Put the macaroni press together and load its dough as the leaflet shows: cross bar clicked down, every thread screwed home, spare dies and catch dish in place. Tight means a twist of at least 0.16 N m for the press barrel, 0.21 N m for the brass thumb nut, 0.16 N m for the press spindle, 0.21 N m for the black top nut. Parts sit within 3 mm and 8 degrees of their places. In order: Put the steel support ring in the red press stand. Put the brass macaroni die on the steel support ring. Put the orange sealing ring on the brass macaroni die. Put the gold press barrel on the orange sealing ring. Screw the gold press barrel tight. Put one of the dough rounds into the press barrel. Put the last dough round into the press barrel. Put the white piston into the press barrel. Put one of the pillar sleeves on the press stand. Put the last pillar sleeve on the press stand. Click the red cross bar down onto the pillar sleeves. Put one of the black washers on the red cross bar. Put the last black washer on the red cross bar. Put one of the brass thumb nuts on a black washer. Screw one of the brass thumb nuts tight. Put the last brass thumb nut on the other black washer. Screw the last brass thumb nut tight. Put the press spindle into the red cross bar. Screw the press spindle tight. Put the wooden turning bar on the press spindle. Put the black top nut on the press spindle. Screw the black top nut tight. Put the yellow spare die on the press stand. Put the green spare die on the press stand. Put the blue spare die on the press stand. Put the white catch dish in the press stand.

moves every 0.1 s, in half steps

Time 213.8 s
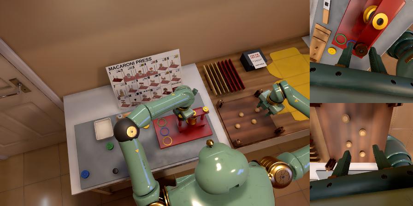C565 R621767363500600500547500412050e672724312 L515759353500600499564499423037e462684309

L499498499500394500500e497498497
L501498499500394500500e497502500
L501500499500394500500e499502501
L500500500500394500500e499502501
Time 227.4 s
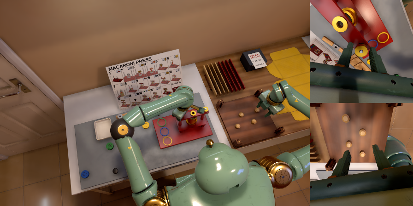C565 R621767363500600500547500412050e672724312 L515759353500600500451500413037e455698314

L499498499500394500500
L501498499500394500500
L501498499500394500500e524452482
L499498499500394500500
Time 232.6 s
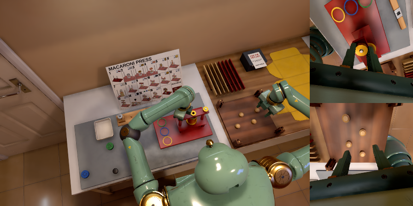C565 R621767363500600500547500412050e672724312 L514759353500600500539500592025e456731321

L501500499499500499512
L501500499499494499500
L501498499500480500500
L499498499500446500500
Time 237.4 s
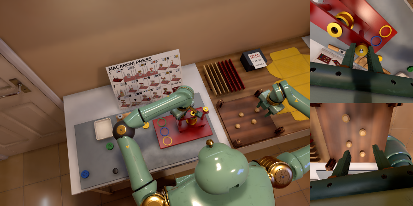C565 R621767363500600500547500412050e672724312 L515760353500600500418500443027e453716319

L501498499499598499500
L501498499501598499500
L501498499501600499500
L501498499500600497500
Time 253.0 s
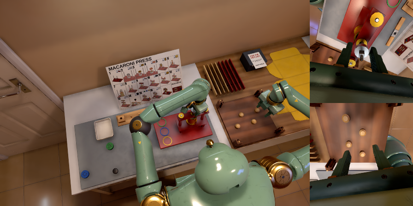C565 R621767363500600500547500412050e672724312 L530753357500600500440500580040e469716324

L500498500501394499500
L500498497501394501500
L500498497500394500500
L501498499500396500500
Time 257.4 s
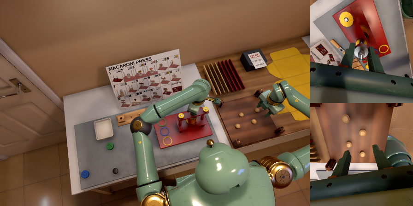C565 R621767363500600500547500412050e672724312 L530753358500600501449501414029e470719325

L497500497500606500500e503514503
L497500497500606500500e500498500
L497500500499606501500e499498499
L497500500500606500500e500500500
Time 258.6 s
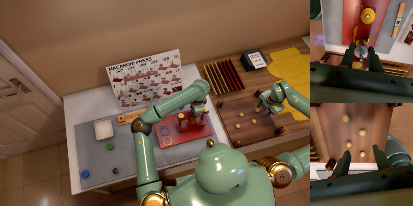C565 R621767363500600500547500412050e672724312 L530753358500600500486500599029e470721325

L500500497500606500500
L500500497500598500500
L500500497500562500500
hold
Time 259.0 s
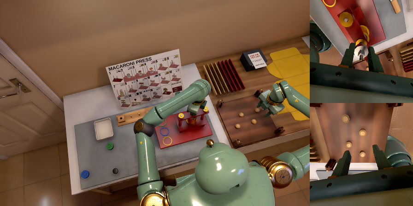C565 R621767363500600500547500412050e672724312 L530753358500600501543500590029e472727326

hold
hold
L499498499500500500500
hold
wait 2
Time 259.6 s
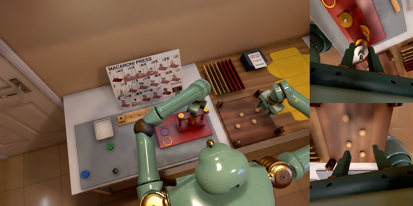C565 R621767363500600500547500412050e672724312 L530753358500600501544500590029e472727326

L500498497500492500511
L501498496500478500500
L501496496499444499500
L501496499500410500500
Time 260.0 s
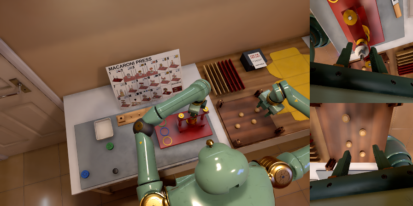C565 R621767363500600500547500412050e672724312 L530753358500600500523500597040e472724325

L501498499500394500500
L500498497500392500500
L500498497500394500500
L500498500501396499500
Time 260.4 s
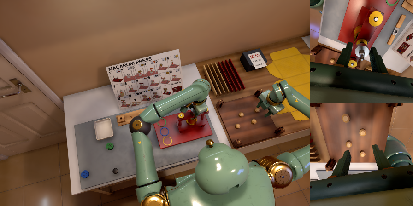C565 R621767363500600500547500412050e672724312 L530753357500600500445500584040e469714324

L500498500501394499500
L499498499500394500500
L500498497500394500500
L501498499500394500500
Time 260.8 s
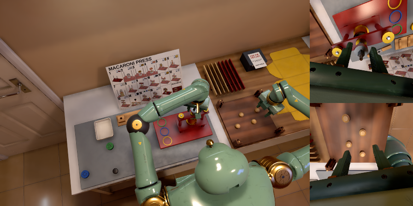C565 R621767363500600500547500412050e672724312 L530753357500600500401500516040e468705321

L500498500500394500500
L500498500500394500500
L500498497500396500500
L499498499501396501500
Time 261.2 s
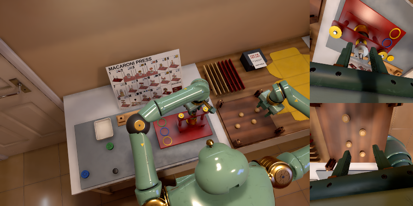C565 R621767363500600500547500412050e672724312 L531753357500600500421500439040e470696318

L500498500500394500500
L500498500501394499500
L500498500501394499500
L499498499500394500500e509484492
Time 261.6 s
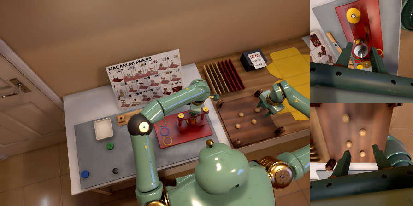C565 R621767363500600500547500412050e672724312 L531753357500600500490500400040e473687314

L499498499500394500500e503498500
L500500500500394500500e499504501
L501500499500394500500e499504501
L501498499499394499500e500504503
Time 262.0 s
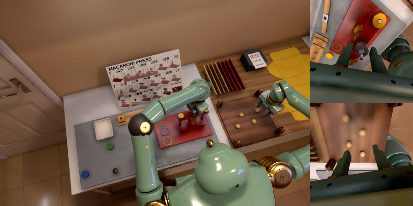C565 R621767363500600500547500412050e672724312 L531753357500600500566500425040e474688314

L500498497501394499500e498494496
L499500499501394499500e501492496
L499498499500394500500e501498499
L500498500500394500500e499504501
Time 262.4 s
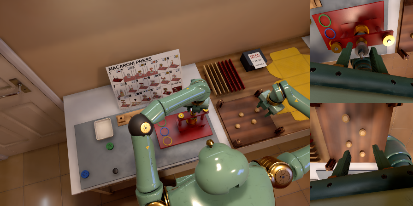C565 R621767363500600500547500412050e672724312 L531753357500600500600500498040e474687314

L500500500500394500500e499504501
L499500499501394499500e496500499
L500498497501394499500e498494496
L501498499500400500477
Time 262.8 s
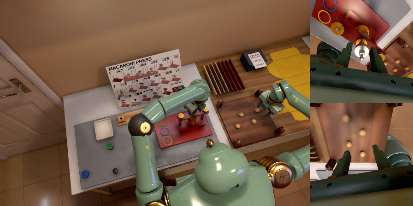C565 R621767363500600500547500412050e672724312 L531753357500600500570500572040e474686314

L501500499500432500500
L500498500501470499500
L499498499500496500500
L499498499500516500500
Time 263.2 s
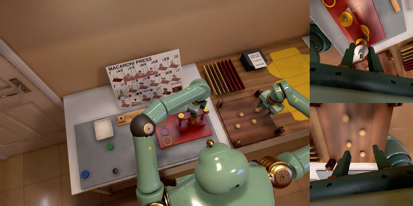C565 R621767363500600500547500412050e672724312 L531753357500600500544500590029e476684313

L500498497500556500500
L499500499500590500500
L499500499500604500500
L499500499500608500500
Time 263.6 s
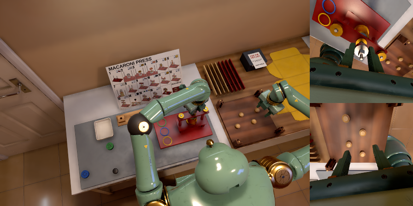C565 R621767363500600500547500412050e672724312 L531753357500600501587500550029e472690316

L499500499497608500500
L499500499497606500500
L499500499500606500500
L499500499500606500500
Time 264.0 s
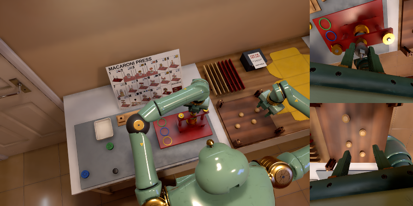C565 R621767363500600500547500412050e672724312 L530753357500600500595500470029e469700320

L499500499500606500500
L500500497500606500500
L500500497500606500500e501550514
L500500497500606500500
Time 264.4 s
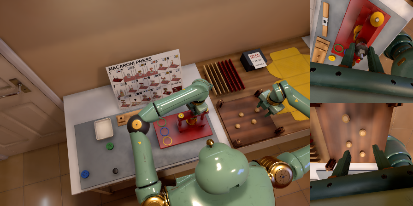C565 R621767363500600500547500412050e672724312 L530753358500600500543500410029e468710323

L500500497500608500500
L500500497499608499500
L500500497499606499500
L500500497499606499500e509528505
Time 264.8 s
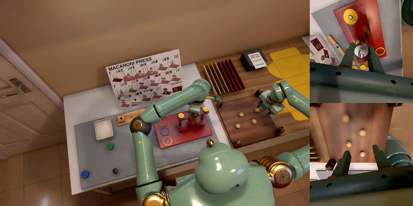C565 R621767363500600500547500412050e672724312 L530753358500600500462500407029e470719325

L500500497500606500500e506512502
L500500497500606500500e500502500
L500500497500606500500e500500500
L500500497500606500500e500500500
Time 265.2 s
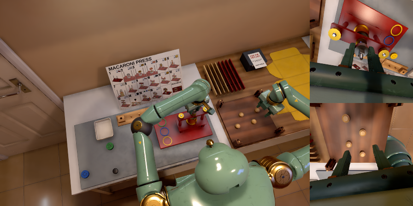C565 R621767363500600500547500412050e672724312 L530753358500600501411500455029e470721325

L500500497500606500500e500500500
L500500497500606500500e501500501
L500500497500608500500e501502501
L500500497500608500500e500500500
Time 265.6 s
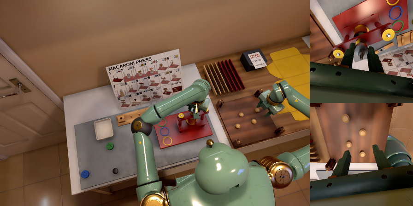C565 R621767363500600500547500412050e672724312 L530753358500600501410500545029e470721325

L500500497500606500500e500500500
L500500497499606501500e500500500
L500500497499606501500e500506500
L500500497500608500500
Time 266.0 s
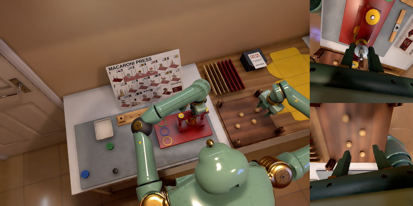C565 R621767363500600500547500412050e672724312 L530754358500600501472500596029e471722325

L500500497500608500500
L500500497499598499500
L500500497499560499500
L500500497499520499500
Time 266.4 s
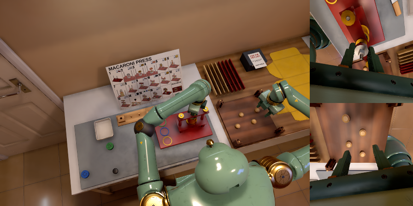C565 R621767363500600500547500412050e672724312 L530754358500600501538499593029e473727326

hold
hold
L500500497500492500511
L500500497500480500500
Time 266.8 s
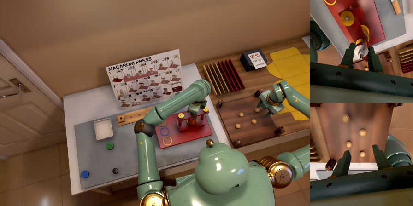C565 R621767363500600500547500412050e672724312 L530754358500600501537499593029e473727326

L498500496499448499500
L498500496500414500500
L498500496499398501500
L500500497499396501500
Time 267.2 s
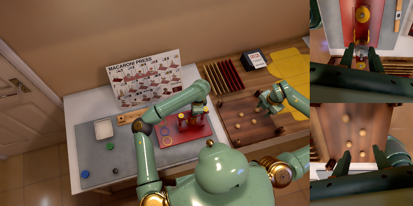C565 R621767363500600500547500412050e672724312 L530754357500600500482500598040e470722325

L499498499500396500500e491464495
L499498499500396500500
L500498500500398500500
L500496500501398501500
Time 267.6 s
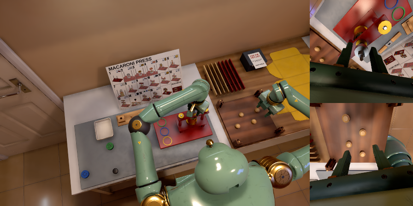C565 R621767363500600500547500412050e672724312 L530754357500600500417500556040e469713323

L499498499501398501500
L500498497501398499500
L501498499501398499500
L500498500500400500500
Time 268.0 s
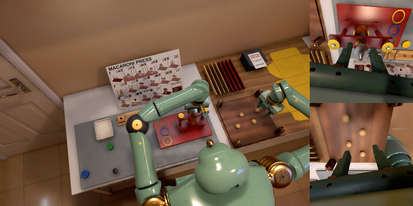C565 R621767363500600500547500412050e672724312 L530754357500600500402500480040e468703321

L500498500500400500500
L500498500500398500500
L499498499500398500500
L499498499500398500500
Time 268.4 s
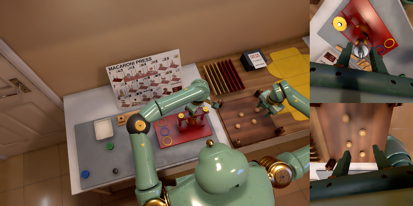C565 R621767363500600500547500412050e672724312 L530754357500600500445500417040e470695318

L499498499500400500500e517456481
L500498500501406499477
L501498499501436499500
L499500499500470500500
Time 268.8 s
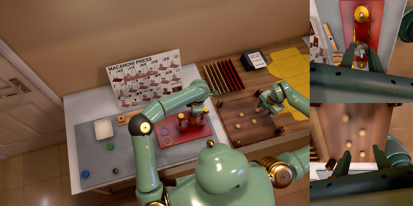C565 R621767363500600500547500412050e672724312 L531753357500600500508500400029e474687314

L500500497500496500500e495508503
L500500497500516500500e488522511
L499500499500550500500
L500500497500582500500
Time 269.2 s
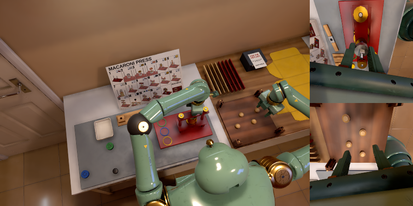C565 R621767363500600500547500412050e672724312 L530753357500600501494501400029e472690316

L500500497499594501500
L500500497499596501500
L500500497499598499500
L500500497499598499500e489538512
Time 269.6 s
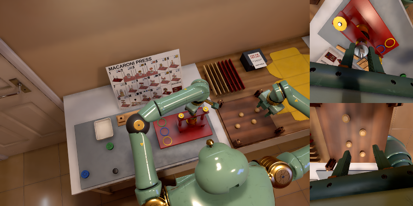C565 R621767363500600500547500412050e672724312 L530754357500600501429501429029e469700320

L500500497497596500500
L500502497499598501500
L498502496500598500500
L498502496500596500500
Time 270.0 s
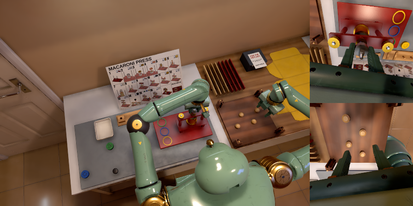C565 R621767363500600500547500412050e672724312 L530754358500600501400500495029e468708322

L498502496500596500500
L498502496499594499500e503532508
L498502496497580500500
L498500496500564500500
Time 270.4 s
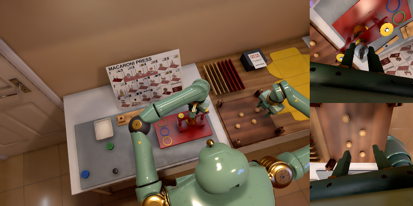C565 R621767363500600500547500412050e672724312 L530754358500600500419500559029e469715324

L498500496500556500500
L498500496500552500500
L498500496500534500500
hold
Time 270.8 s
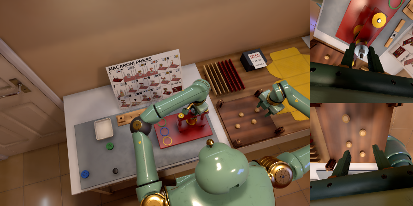C565 R621767363500600500547500412050e672724312 L530754358500600501444500583029e470719325

hold
L497502497499516501500
L497502497499528501500
L496502496500532500500
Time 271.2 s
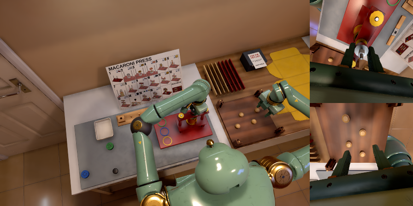C565 R621767363500600500547500412050e672724312 L530754358500600501453500588029e470720325

L496502496500532500500
L496502496499522501500
hold
hold
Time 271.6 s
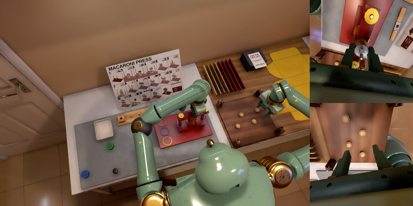C565 R621767363500600500547500412050e672724312 L530754358500600501466499594029e470721325

L499498499500500500500
hold
hold
hold
L499498499
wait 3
L499498499500500500511
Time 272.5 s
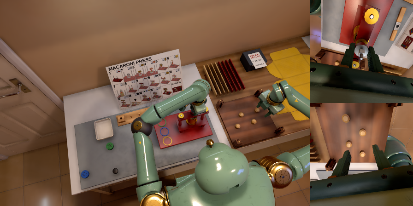C565 R621767363500600500547500412050e672724312 L530754358500600501466499594029e470721325

hold
hold
L501500499
L501500499
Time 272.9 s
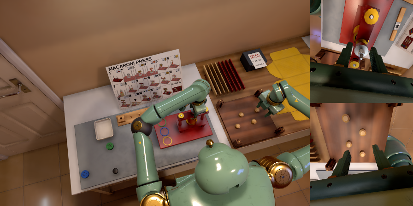C565 R621767363500600500547500412050e672724312 L530754358500600501466499594040e470721325

L500484497500498500500
L499460499500494500497
L497440503499476501500
L493428507499452501500
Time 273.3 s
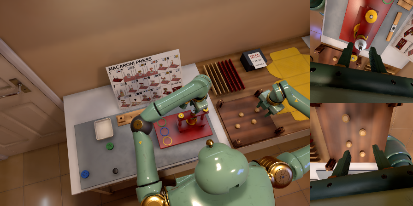C565 R621767363500600500547500412050e672724312 L530744358500600500453500588037e471714324

L487444518500438500500
L475476531501436499500
L471508539500436500500
L472528537500434500500
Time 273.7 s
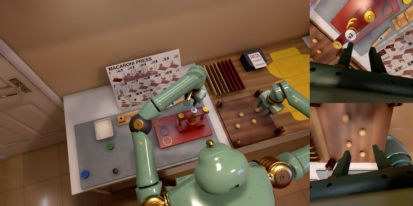C565 R621767363500600500547500412050e672724312 L525741365500600499416500555037e471705322

L476540533500434500500
L478542528501434501500
L480544525501434501500
L482542524501434501500
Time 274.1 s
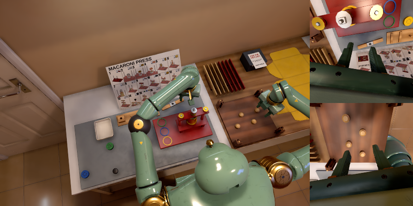C565 R621767363500600500547500412050e672724312 L520751372500600499400500506037e470707322

L480542522500434500500
L481542521500434500500
L483544522501434501500
L484544521501434501500
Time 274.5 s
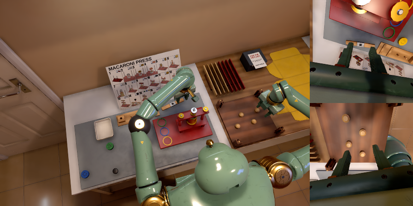C565 R621767363500600500547500412050e672724312 L516761377500600498410499456037e470710323

L486542519501434499500
L484542521503434500500
L483546519501434501500
L486546519500434500500e509512505
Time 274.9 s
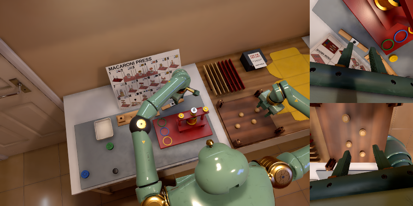C565 R621767363500600500547500412050e672724312 L513771381500600499444499417037e470714324

L484546521500434500500e512512505
L484548521501434501500e512518505
L484552521501434501500e513520503
L484554521500434500500
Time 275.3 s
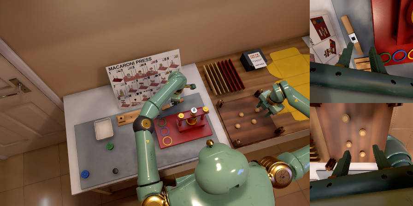C565 R621767363500600500547500412050e672724312 L509783386500600498493498400037e473717325

L484558521500434500500
L484562521501436501500
L487558518501446501500
L491548510501460501500
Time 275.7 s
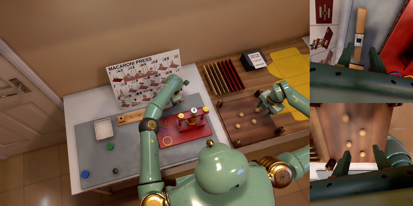C565 R621767363500600500547500412050e672724312 L506796390500600498537498407037e478726326

L496530504503478500500
L497512500501492499500
L499502499500498500500
hold
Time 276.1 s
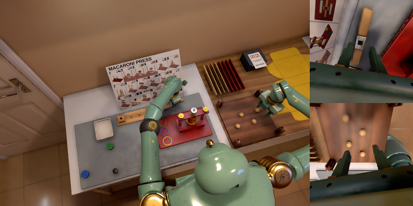C565 R621767363500600500547500412050e672724312 L506799391500600498544498410037e479729326

hold
L500510503
L500528506
L503536505501498501500
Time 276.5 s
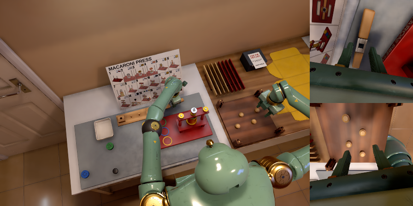C565 R621767363500600500547500412050e672724312 L506804391500600498544498410037e481732326

L501532501
L500518500
L500506500
hold
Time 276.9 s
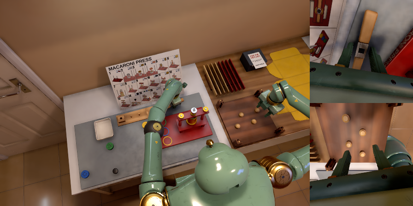C565 R621767363500600500547500412050e672724312 L506807392500600499544499410037e483735326

L500500500501500499473
hold
L499498499
hold
hold
